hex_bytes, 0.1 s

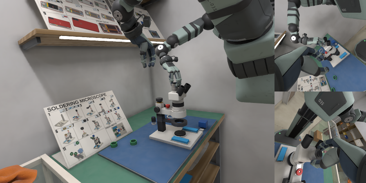R 177 123 770, -1 100 1, 28 1 -96, 40, tips 12 13 105, 20 65 106, 5 66 106, -8 34 55. L 41 6 594, 1 100 0, -59 1 -81, 30, tips 12 -18 105, 20 -60 105, 5 -61 105, -9 -34 55. Base. Camera 420, -2 18 98, 99 11 0

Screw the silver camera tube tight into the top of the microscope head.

80080080080080080099F80083F8008007CD8008007CD800800800800800800800800800800A0C800800800800800800800800800800800800800800800
